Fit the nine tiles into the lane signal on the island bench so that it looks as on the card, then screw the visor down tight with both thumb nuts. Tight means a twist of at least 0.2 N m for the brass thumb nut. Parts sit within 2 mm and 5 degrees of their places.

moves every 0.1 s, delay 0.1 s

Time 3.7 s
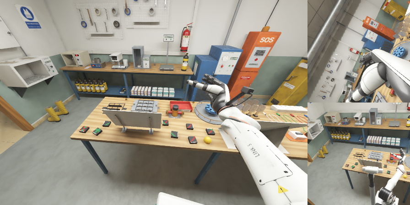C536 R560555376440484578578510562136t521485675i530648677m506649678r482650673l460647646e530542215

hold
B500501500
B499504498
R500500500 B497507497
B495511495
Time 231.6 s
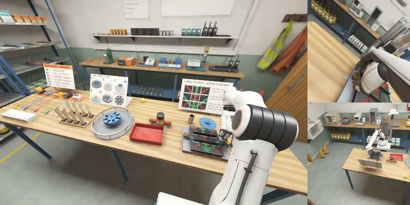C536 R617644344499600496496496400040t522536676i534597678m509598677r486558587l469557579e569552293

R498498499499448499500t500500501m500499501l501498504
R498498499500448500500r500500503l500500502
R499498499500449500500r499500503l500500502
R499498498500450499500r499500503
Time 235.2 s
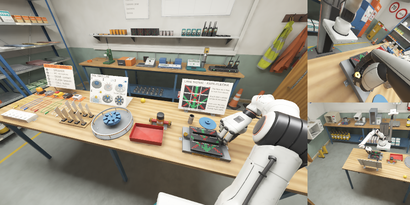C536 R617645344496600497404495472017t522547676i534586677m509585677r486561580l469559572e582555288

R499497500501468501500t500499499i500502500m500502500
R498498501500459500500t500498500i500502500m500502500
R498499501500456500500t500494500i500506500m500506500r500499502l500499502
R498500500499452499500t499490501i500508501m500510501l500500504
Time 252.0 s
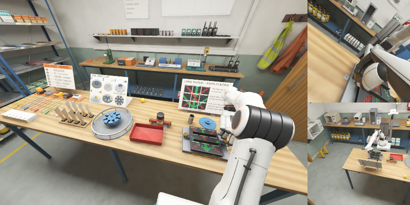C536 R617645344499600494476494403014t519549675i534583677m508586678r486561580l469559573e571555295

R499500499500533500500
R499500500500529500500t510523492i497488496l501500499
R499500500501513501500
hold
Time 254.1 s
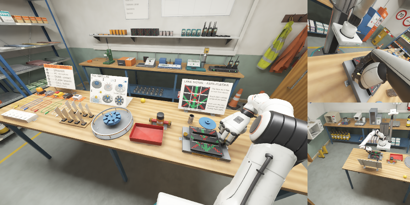C536 R617645343495600496408494462002t536560672i533579676m509587678r486561580l469559572e582556290

hold
hold
Rt494512496i499494498m499486495
Rt497505498i499498499m500494498
R498499506t500499500i500501500m500500499
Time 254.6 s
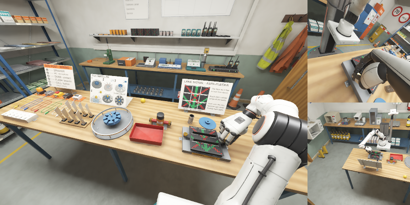C536 R617645343495600497406494466002t534559673i533578676m509587679r486561580l469559572e582555289

R498499506m500501500
Rt498498500i500500499m500501499
Rt496498500i499500499m500502500
Rt495495501i499502499m500504500r500500501l500500501
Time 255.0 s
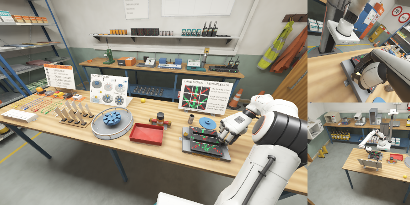C536 R617645343495600498406494466008t538557673i534583677m510590678r486561580l469559572e582555288

Rt489483503i500511500m500509500r500498506l500500504
Rt486478504i500513501m500507500r500498505l501497507
Rt484479502i499513501r500497509l501498504
Rt492492501i500504501m499500500r500498507l501496505
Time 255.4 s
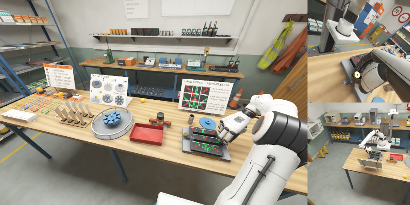C536 R617645344495600498406494466038t525538676i534596677m510598678r486559585l469557578e582555288

Rt498501500r500499507l501499506
Rr500500503l501499505
Ri500499500r500500502
R499497499l500500501
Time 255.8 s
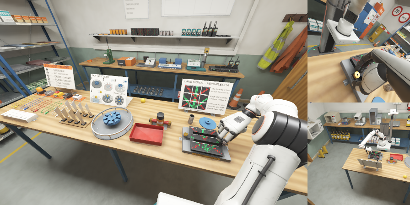C536 R617645344495600498406495466041t521535676i534598678m509597678r486557593l470555584e582555288

R499485499
R499469499
R500454499
R500446500
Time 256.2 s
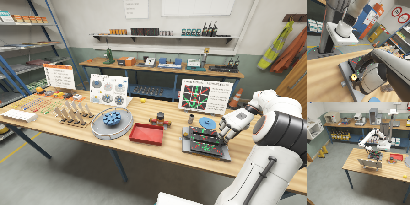C536 R617636344495600499406495466040t521536676i534597678m509597678r486557593l470555584e581554287

R500449500
R499462500
R499482500499501499500
hold
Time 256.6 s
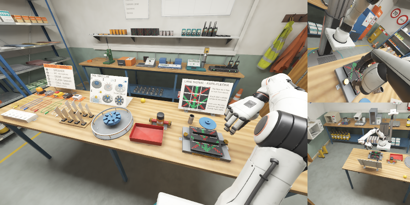C536 R617617344495600499406495466040t521536676i534597678m509597678r486557593l470555584e580552285

R499501499499500500500
hold
hold
hold
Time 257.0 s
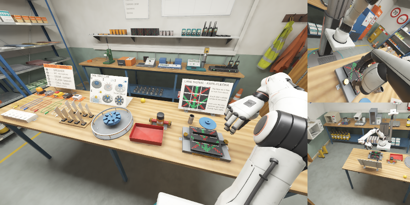C536 R617617344496600498406495466040t521536676i534597678m509597678r486557593l470555584e579552285

hold
hold
hold
hold
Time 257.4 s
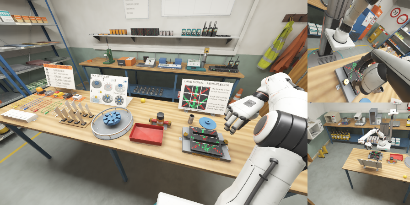C536 R617617344496600498406495466040t521536676i534597678m509597678r486557593l470555584e579552285

hold
hold
hold
hold
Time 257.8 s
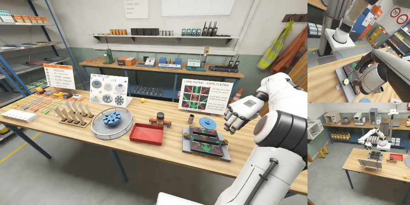C536 R617617344496600498406495466040t521536676i534597678m509597678r486557593l470555584e579552285

done
